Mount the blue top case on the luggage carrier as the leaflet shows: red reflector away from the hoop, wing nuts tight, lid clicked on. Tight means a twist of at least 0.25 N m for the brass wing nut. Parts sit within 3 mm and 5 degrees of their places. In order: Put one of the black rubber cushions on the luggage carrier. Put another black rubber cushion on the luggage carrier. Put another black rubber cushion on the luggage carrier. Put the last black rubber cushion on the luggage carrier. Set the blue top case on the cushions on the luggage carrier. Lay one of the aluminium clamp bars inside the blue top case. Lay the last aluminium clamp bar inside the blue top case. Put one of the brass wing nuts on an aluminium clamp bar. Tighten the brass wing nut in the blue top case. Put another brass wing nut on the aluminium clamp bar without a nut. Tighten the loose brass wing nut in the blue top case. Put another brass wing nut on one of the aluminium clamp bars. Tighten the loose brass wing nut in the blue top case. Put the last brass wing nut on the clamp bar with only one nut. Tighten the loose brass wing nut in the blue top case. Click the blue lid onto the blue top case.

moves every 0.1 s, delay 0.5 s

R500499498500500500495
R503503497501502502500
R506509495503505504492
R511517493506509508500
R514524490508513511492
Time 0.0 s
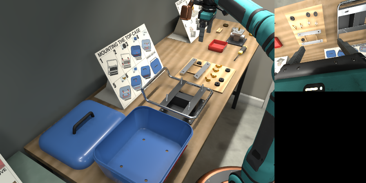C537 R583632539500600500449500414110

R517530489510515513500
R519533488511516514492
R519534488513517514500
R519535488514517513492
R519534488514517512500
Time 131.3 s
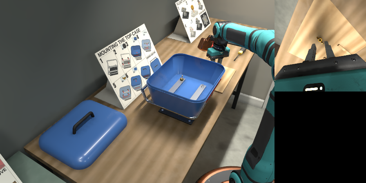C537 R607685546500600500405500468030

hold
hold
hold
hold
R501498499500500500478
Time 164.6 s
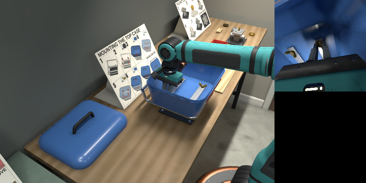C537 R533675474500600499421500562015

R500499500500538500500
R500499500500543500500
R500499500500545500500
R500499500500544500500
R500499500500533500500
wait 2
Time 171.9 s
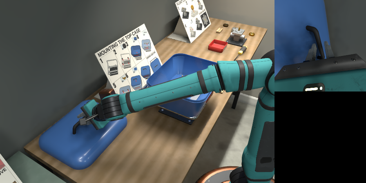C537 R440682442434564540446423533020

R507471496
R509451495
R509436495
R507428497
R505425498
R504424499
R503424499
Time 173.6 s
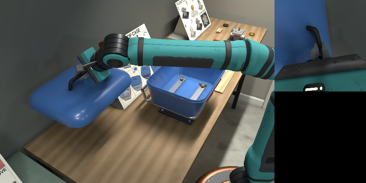C537 R447624442435564540445423533014

R569497527
R569501527
R569503526
R569506526
R569508526
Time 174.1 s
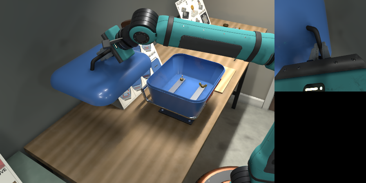C537 R469610451434564540446423534014

R569510526
R569511526
R568513525
R568515525501502500500
R566517525
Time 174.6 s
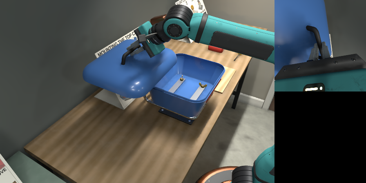C537 R498612462434564540446423534014

R565518524
R562518524
R560519523
R557520522
R550521519
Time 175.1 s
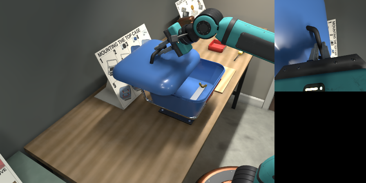C537 R522617472434563540446423534014

R539522515
R526518510
R514512506500501499500
hold
hold
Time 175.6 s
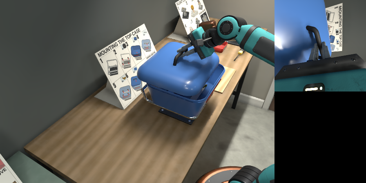C537 R545625481434563540446423534014

hold
hold
hold
hold
R501499500
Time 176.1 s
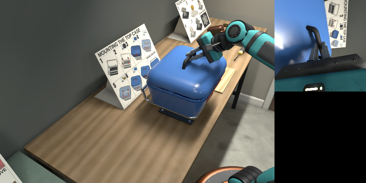C537 R554631485435564541446423534014

hold
hold
R500504500
R500508499500500501500
R500512499
R501512499
R501509499
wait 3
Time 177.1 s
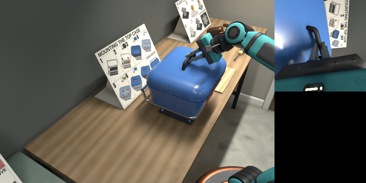C537 R554633485435564541446423534014

R501505500
R501508500
R501511500
R501514500
hold
R501514500
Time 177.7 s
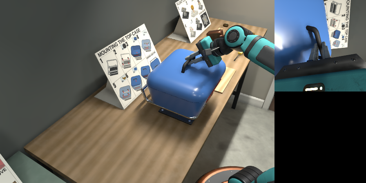C537 R554636484434563541447422534014

hold
hold
R501509500
R501505500
R501501500
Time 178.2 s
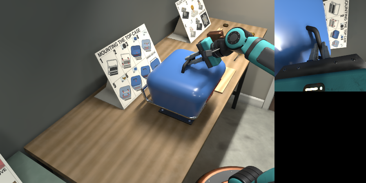C537 R553636484433561542449420533014

R501498500
R501497500
hold
hold
hold
R501498500
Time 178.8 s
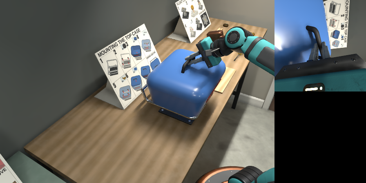C537 R553636484434562542448421534014

R501499500
hold
hold
R501500500500500500515
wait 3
R502499499
R507493496
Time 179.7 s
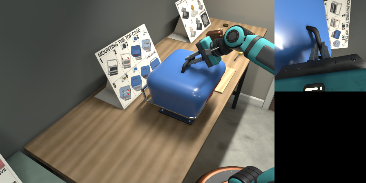C537 R553636484434563541447423534014

R515485491
R523474486
R530465482
R531458480
R530455481500500500540
R524461484500500500540
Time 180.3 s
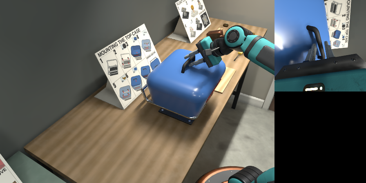C537 R554636484434563541447423534029

R519469489500500500540
R511481494500500500521
R506490498
hold
hold
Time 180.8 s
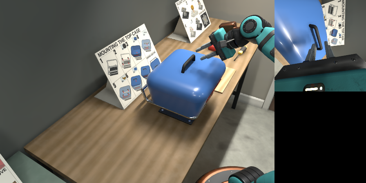C537 R564623478434563541447422534035

hold
hold
hold
hold
hold
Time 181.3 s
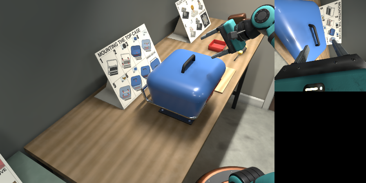C537 R569615475434563541447422534077

hold
hold
hold
hold
hold
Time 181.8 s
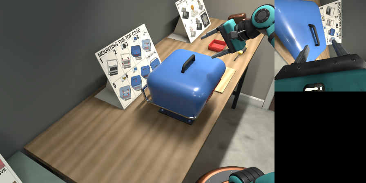C537 R569615475434563541447422534077

hold
hold
hold
hold
hold
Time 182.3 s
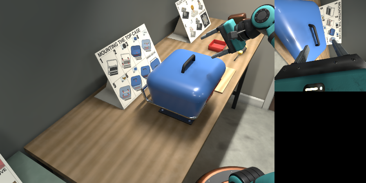C537 R569615475434563541447422534077

done
